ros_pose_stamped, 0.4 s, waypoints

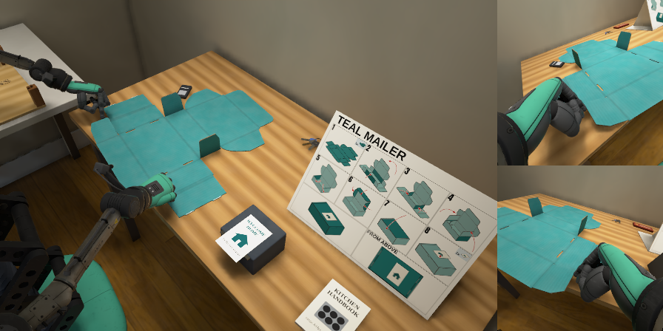R 450 -158 41, 5 46 -88, 98 13 13, 0, tips 21 44 80, 18 45 124, 6 43 74, -10 40 66, -22 38 60. L 449 252 38, 5 -47 -88, -98 14 -13, 0, tips 21 -44 80, 18 -45 124, 7 -44 74, -10 -40 66, -22 -39 60. Base. Camera 277 -841 848, 40 56 -73, 82 -57 0
right_pose: {position: {x: 0.4498, y: -0.1577, z: 0.0409}, orientation: {x: -0.629, y: -0.740, z: -0.200, w: 0.133}}
right_gripper: {position: 0.0000}
right_thumb: {thumb_x: 0.0214, thumb_y: 0.0441, thumb_z: 0.0802}
right_index: {index_x: 0.0176, index_y: 0.0454, index_z: 0.1237}
right_middle: {middle_x: 0.0059, middle_y: 0.0435, middle_z: 0.0744}
right_ring: {ring_x: -0.0100, ring_y: 0.0404, ring_z: 0.0658}
right_little: {little_x: -0.0219, little_y: 0.0385, little_z: 0.0595}
left_pose: {position: {x: 0.4490, y: 0.2516, z: 0.0377}, orientation: {x: 0.623, y: -0.744, z: 0.201, w: 0.136}}
left_gripper: {position: 0.0000}
left_thumb: {thumb_x: 0.0211, thumb_y: -0.0440, thumb_z: 0.0804}
left_index: {index_x: 0.0176, index_y: -0.0455, index_z: 0.1237}
left_middle: {middle_x: 0.0066, middle_y: -0.0440, middle_z: 0.0744}
left_ring: {ring_x: -0.0101, ring_y: -0.0400, ring_z: 0.0662}
left_little: {little_x: -0.0224, little_y: -0.0387, little_z: 0.0602}
base: {forward: 0.0000, left: 0.0000, turn_left: 0.000}

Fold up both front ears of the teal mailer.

right_pose: {position: {x: 0.4482, y: -0.1262, z: 0.0678}, orientation: {x: -0.600, y: -0.741, z: -0.240, w: 0.184}}
right_thumb: {thumb_x: 0.0214, thumb_y: 0.0443, thumb_z: 0.0803}
right_index: {index_x: 0.0178, index_y: 0.0459, index_z: 0.1242}
right_middle: {middle_x: 0.0057, middle_y: 0.0439, middle_z: 0.0745}
right_ring: {ring_x: -0.0100, ring_y: 0.0404, ring_z: 0.0657}
right_little: {little_x: -0.0218, little_y: 0.0385, little_z: 0.0594}
left_pose: {position: {x: 0.4482, y: 0.2198, z: 0.0654}, orientation: {x: 0.593, y: -0.746, z: 0.239, w: 0.183}}
left_thumb: {thumb_x: 0.0208, thumb_y: -0.0445, thumb_z: 0.0798}
left_index: {index_x: 0.0168, index_y: -0.0468, index_z: 0.1241}
left_middle: {middle_x: 0.0066, middle_y: -0.0440, middle_z: 0.0743}
left_ring: {ring_x: -0.0101, ring_y: -0.0400, ring_z: 0.0661}
left_little: {little_x: -0.0222, little_y: -0.0384, little_z: 0.0606}
base: {forward: -0.0001, left: 0.0000, turn_left: 0.000}
